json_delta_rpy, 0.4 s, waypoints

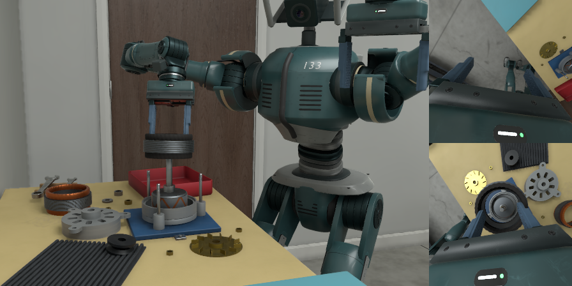R 416 -155 224, 33 24 -91, 60 -80 0, 69. L 456 352 355, 0 0 -100, 0 -100 0, 110. Base. Camera 1206 612 381, -77 -61 -17, -62 78 1

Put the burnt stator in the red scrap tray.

{"right": {"position": {"x": -13.6, "y": -11.5, "z": 72.4}, "rotation": {"roll": 0.3, "pitch": -1.0, "yaw": 15.7}, "grip": 0.74}, "left": {"position": {"x": -1.1, "y": 0.2, "z": 1.0}, "rotation": {"roll": 0.0, "pitch": -0.1, "yaw": 0.0}}, "base": {"forward": -0.1, "left": 0.1, "turn_left": 0.0}}
